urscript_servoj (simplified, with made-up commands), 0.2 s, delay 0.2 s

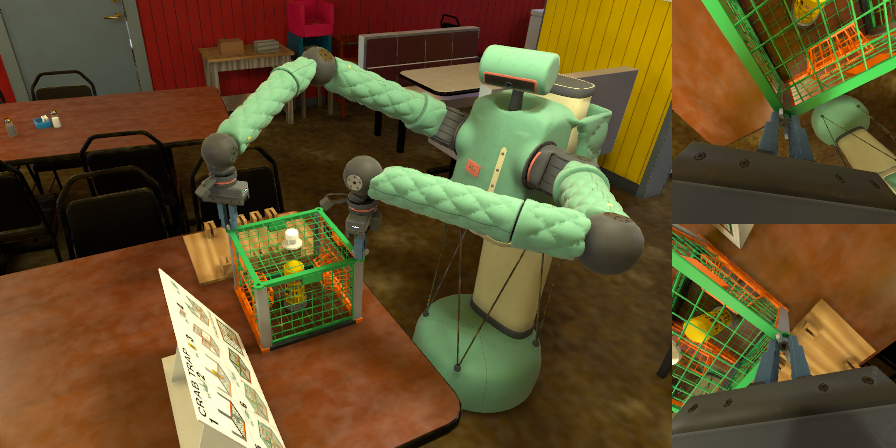R joints 121 20 -132 68 -50 76 168, 970 -155 227, 0 1 -100, 70 -72 0, 15. L joints 106 41 -94 105 -77 93 -167, 752 142 226, 0 -1 -100, -78 -63 1, 14. Torso joints 501. Camera 1337 916 903, -47 -71 -53, -84 55 0
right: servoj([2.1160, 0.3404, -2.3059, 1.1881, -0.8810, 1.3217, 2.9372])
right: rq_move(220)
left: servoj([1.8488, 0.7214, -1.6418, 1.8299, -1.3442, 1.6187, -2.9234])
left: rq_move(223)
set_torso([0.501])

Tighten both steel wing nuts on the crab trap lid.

right: servoj([2.1145, 0.3397, -2.3049, 1.1841, -0.8808, 1.3258, 2.9295])
right: rq_move(135)
left: servoj([1.8509, 0.7220, -1.6442, 1.8297, -1.3460, 1.6205, -2.9183])
left: rq_move(131)
